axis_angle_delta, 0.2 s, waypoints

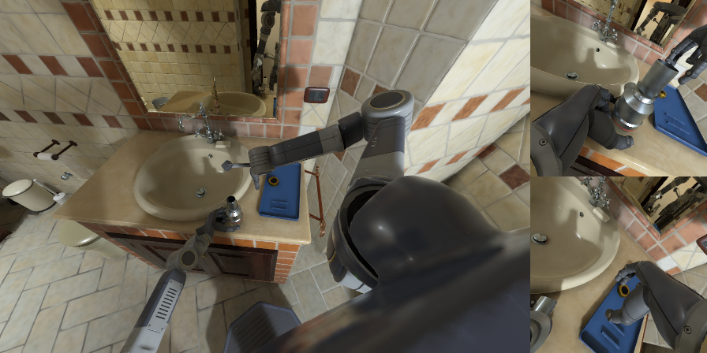R 498 -281 135, 0 0 -100, 87 -50 0, 60, tips 15 9 124, 24 84 125, 7 84 125, -10 40 66, -21 39 60. L 458 -137 28, -11 -86 -50, -99 13 0, 48, tips 15 -3 124, 15 -90 126, 7 -43 74, -10 -40 66, -21 -39 59. Base. Head -35 48. Camera 99 -46 671, 55 -38 -75, -57 -82 0

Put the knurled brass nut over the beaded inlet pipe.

right position: 1.3 -4.3 -2.5; rotation: -0.13 -0.18 -0.98 1.8; gripper: 6.0; thumb: 0.0 0.0 0.0; index: 0.0 0.0 0.0; middle: 0.0 0.1 0.0; ring: 0.0 0.0 -0.1; little: 0.0 0.0 0.0
left position: 0.0 0.0 0.0; thumb: 0.0 0.0 0.0; index: 0.0 -0.1 0.0; middle: 0.0 0.0 0.0; ring: 0.0 0.0 0.0; little: -0.1 0.0 -0.1
base: 0.0 0.0 0.0
